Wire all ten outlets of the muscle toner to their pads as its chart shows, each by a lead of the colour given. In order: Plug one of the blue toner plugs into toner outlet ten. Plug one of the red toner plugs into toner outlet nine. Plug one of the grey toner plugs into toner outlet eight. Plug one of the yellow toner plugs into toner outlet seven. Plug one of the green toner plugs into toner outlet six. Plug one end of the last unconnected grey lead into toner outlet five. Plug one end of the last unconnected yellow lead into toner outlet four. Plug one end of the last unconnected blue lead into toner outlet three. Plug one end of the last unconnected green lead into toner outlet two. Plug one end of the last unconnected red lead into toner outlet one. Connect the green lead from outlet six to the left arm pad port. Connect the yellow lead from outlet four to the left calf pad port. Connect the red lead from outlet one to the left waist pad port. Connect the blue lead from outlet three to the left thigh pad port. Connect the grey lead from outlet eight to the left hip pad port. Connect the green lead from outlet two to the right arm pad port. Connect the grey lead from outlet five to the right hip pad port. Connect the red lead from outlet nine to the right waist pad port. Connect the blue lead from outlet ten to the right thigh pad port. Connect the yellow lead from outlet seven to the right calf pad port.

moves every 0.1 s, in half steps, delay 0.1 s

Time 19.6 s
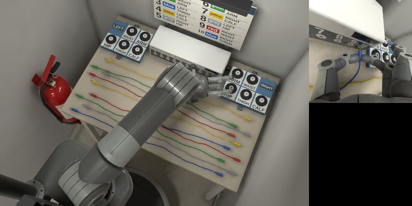C569 R560859409562564546579450464004t500484659i530595676m500511661r470595676e516721345

R504500508
R505500509
R505498512
R505500509
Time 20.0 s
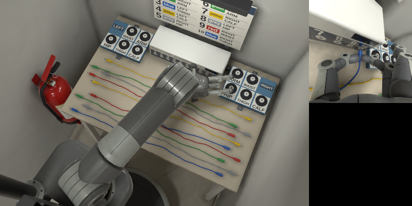C569 R560859410562564546579450464004t500484659i530595676m500511661r470595676e516721345

hold
hold
R502498504t500512492m500480487
R500498500t500504498m500493497
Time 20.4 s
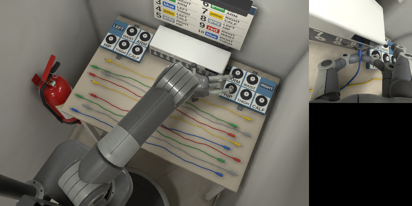C569 R561859410562564546579450464004t500484659i530595676m500511661r470595676e515722345

Rt500499500m500501500
Rt500498500m500502500
Rt500496500m500504500
Rt500495500m500505500
